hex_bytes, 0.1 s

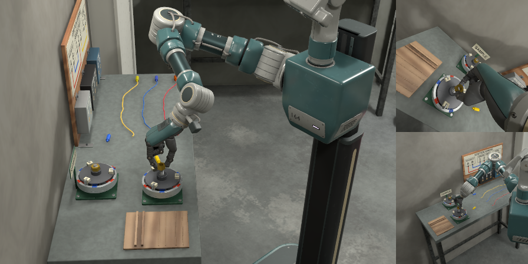R -97 960 1283, 1 100 -1, -99 1 -14, 8, tips 15 31 124, 15 62 125, 7 45 63, -10 42 56, -22 41 51. Base. Camera 1063, 0 55 83, 100 -1 0

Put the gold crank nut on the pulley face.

7FF80381F7FC7FB809FFF800800800800800800800800800800800800800800800800800800
